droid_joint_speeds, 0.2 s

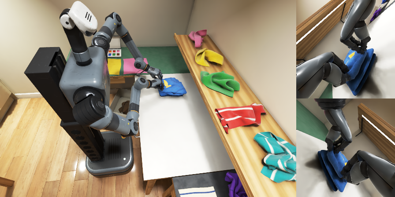R joints 30 0 -74 82 -33 -65 63, 489 211 879, 47 -1 -88, 78 46 42, 0, tips 13 44 122, 24 49 124, 6 54 126, -13 47 121. L joints 69 94 -122 108 -80 -30 157, 500 314 878, 47 0 -88, -78 47 -41, 1, tips 18 -40 123, 24 -58 126, 6 -57 126, -13 -48 121. Torso joints 694. Base. Camera 240 -573 1721, 13 63 -77, 99 -14 5

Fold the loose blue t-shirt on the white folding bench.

[-0.05, 0.03, -0.03, 0.07, -0.04, -0.03, 0.00, 1.00, 0.000, 0.000, 0.000, 0.000, 0.000, 0.000, 0.000, 0.000, 0.000, 0.000, 0.000, 0.000, -0.04, 0.05, -0.02, 0.09, 0.01, -0.05, -0.08, 1.00, 0.000, 0.000, 0.000, 0.000, 0.000, 0.000, 0.000, 0.000, 0.000, 0.000, 0.000, 0.000, 0.000, 0.000, 0.000, 0.00]
